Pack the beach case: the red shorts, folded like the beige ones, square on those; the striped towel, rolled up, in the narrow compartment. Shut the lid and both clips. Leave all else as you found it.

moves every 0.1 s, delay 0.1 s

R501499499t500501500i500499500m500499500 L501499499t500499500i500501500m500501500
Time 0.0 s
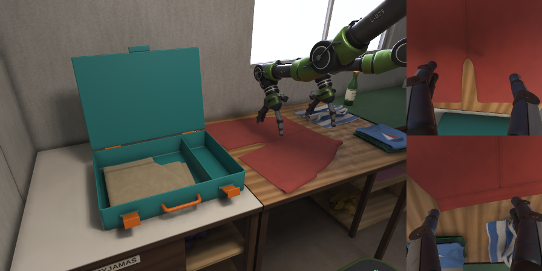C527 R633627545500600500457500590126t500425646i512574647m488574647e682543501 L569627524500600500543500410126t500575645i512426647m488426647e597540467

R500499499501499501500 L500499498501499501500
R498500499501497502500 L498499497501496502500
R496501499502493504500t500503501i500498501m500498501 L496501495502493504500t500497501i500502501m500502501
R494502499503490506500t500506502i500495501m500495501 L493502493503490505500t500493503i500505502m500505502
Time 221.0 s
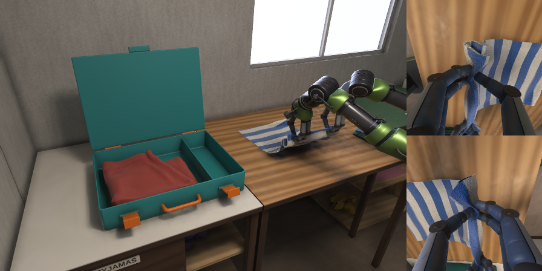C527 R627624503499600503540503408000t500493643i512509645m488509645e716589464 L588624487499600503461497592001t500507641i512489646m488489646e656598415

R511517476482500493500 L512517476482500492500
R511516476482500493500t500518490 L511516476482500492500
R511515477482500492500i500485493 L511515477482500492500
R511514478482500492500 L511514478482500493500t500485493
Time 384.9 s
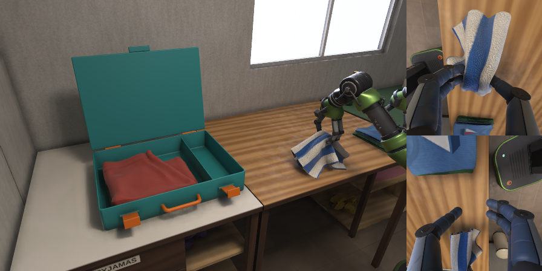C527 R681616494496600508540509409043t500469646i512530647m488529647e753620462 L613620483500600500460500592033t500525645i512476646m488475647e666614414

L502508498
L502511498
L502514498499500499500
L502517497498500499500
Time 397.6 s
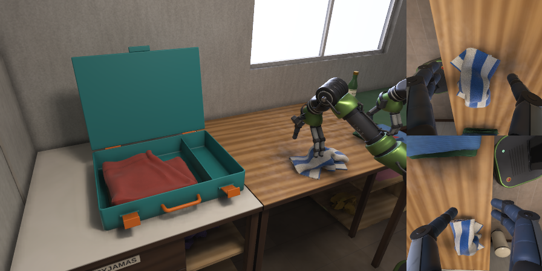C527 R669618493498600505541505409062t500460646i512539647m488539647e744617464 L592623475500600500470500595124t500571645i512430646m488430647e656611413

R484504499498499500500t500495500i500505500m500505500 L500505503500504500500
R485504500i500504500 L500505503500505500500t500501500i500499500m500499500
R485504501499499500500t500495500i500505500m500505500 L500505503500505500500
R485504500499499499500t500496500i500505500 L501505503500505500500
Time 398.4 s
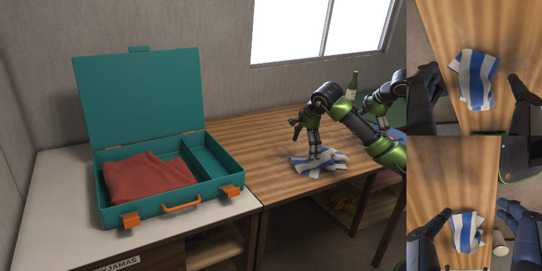C527 R657621493500600501543501410083t500449646i512549647m488549647e736614465 L591627477500600499481501598126t500572645i512429646m488429647e655611413

R487504500498499500500t500496500i500504500m500504500 L501505502500505501500
R487505500t500495500i500505500m500505500 L501505502500504501500
R485507500499499500500 L502506502500504500500
R482509500t500495499i500505499m500505499 L502508502500503500500
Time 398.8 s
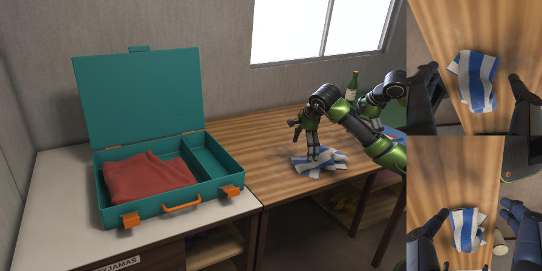C527 R652623493501600499544499410094t500444646i512555647m488555647e732612465 L591629477500600499486501599126t500573645i512429646m488429647e655611413

R479511500500498500500m500504499 L502509502500503500500
R478513500t500495500i500505500m500505500 L502510502
R479513501500498501500t500496500i500504500m500504500 L502510502500503500500
R480514501m500503500 L502510502
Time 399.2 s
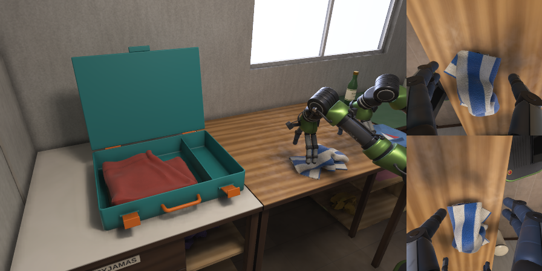C527 R645627493501600499546499411104t500439645i512560646m488560647e728610466 L591632478500600499490501599126t500573645i512429646m488429647e656611413

R482514501500498501500t500497500i500503500m500503500 L502509502500503500500
R484515500t500496500i500504500m500504500 L502509502
R487515500t500495500i500505500m500505500 L502509502500503500500
R489514500500499500500 L502509501
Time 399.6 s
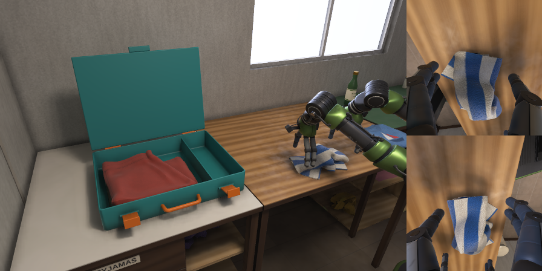C527 R638632493501600499547499412113t500434645i512565646m488565647e725608466 L592636479500600499493501600126t500573645i512429646m488429647e656612413

R492516500t500497500i500503500m500503500 L502511501500502500500
R494520500500499500500 L502514501500502500500t500498501i500501501m500501501
R497524500 L502517501t500499500i500501500m500501500
R498524501499499500500 L502518500499501501500t500499500
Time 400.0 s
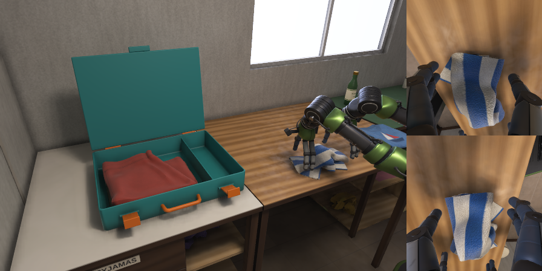C527 R634638494501600499548498412122t500430645i512569646m488569647e724607466 L592640479500600499496501600126t500573645i512429647m488429647e657612412

R499520501 L502515500
R500515501 L502511500
R501509500 L501506500
hold
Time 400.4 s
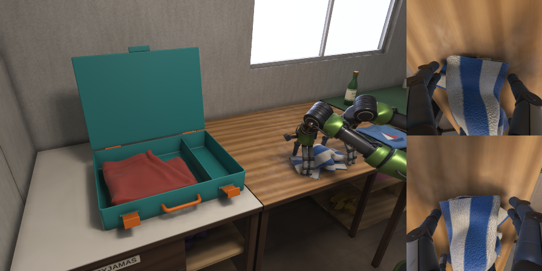C527 R633646494502600498549497413123t500429645i512569646m488569647e725608466 L592646480500600498496502600124t500572645i512430646m488430647e659613412

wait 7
Rt500501500i500499500m500499500 Lt500499500i500501500m500501500
R501498501
Rt500503501i500498501m500498501 Lt500498501i500502501m500501501
Rt500504501i500496501m500497501 L501499501t500496501i500503501m500503501
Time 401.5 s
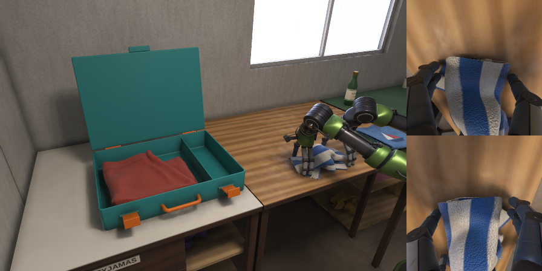C527 R633647494501600498549498413121t500430645i512569646m488569647e725608466 L592647480500600498496502600123t500571645i512431647m488431647e659613411

Rt500502500i500498500m500499500 Lt500498500i500502500m500501500
Rt500502500i500498500m500498500 Lt500497500i500502500m500502500
R501500500t500500499i500501500m500501500 Lt500501500i500499500m500499500
Rt500503500i500498500m500499500 Lt500497500i500502500m500501500
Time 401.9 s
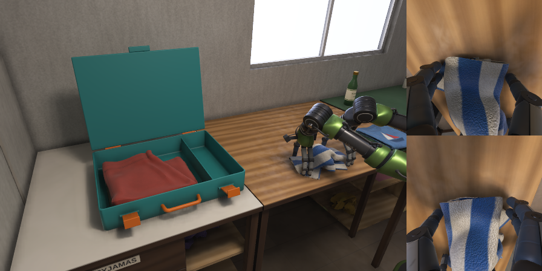C527 R633647494501600498549498413115t500434646i512566647m488566647e725608466 L592647480500600498496502600117t500567646i512434647m488433647e658613412

Rt500501500i500499500m500500499 Lt500500499i500500499m500501499
R501499500t500499500i500500499 Lt500498500i500501500m500501500
Ri500501500 Lt500501500
Rt500502500i500499500m500499500 L501499501t500498500i500501500m500501500
R501499501t500505501i500497501m500497501 Lt500496500i500503500m500503500
Rt500501500i500499500m500498500 Lt500501500i500499500m500499500
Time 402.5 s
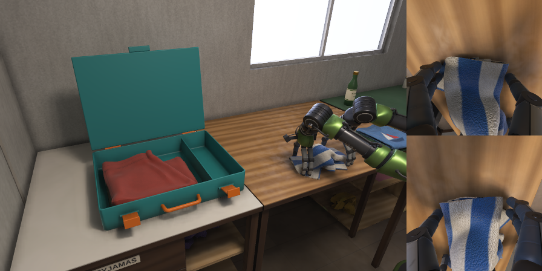C527 R633647494501600498549498413114t500434646i512565647m488566646e725608466 L592647480500600498496502600115t500566646i512434647m488434647e658613412

Rt500502501i500497501m500496501 L501499501t500497500i500503500m500502500
Rt500501500i500500499m500499500 Lt500500499i500501500
R501499500t500503500i500498500m500499500 Lt500498500i500501500m500501500
Rt500499500i500501500m500501500 L502499501t500497500i500502500m500502500
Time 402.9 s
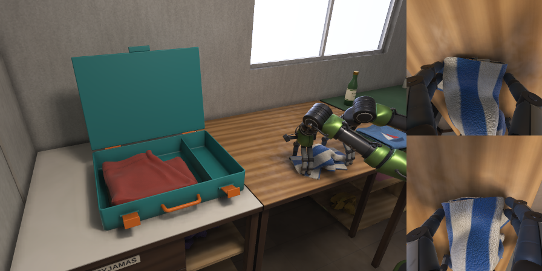C527 R633647494501600498549498413108t500437646i512563647m488563647e725608466 L592647480500600498496502600110t500563646i512437647m488436647e658613412

R500499500t500502500i500498500m500498500 Lt500499501i500500499m500499500
Rt500499499i500499499 Lt500496501i500502500m500501500
Rt500502500i500498500m500499500 L501499500m500502500
Rt500503500i500498500m500498500 Li500502501
Rt500501500i500499500m500500499 Lt500498500
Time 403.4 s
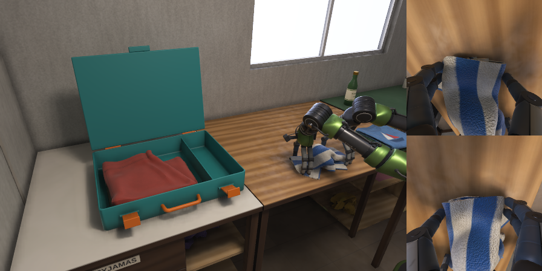C527 R632647494501600498549498413105t500439646i512561647m488561647e724608467 L592647481500600498496502600104t500560646i512439647m488438647e658613412

Rt500502500i500497500m500498500 L501499500
R501499501t500500499i500499500m500501500 Li500501500
Rt500503500i500497500m500498500 L501499501t500499500i500501500m500501500
Rt500503500m500497500 L501499501499500500500
Ri500497500 L501499501t500499500i500501500
Rt500503500i500497500m500497500 Lm500501500
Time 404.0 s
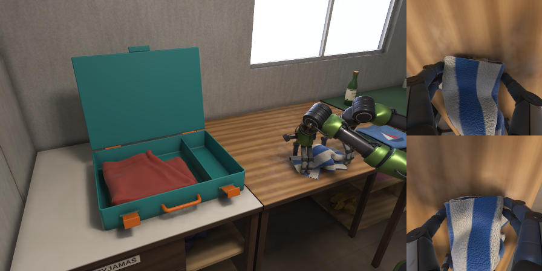C527 R632647495501600498549498413099t500442646i512557647m488559647e724608467 L592647481500600498496502600101t500558646i512440647m488439647e658612412

Rt500503500m500497500 Lt500499500i500501500
Rt500503500i500498500 Li500501500
R501500501i500498500m500498500 Lt500499500m500501500
Rt500503500i500497500m500497500 L501499501i500501500
Rt500502500 Lt500499500
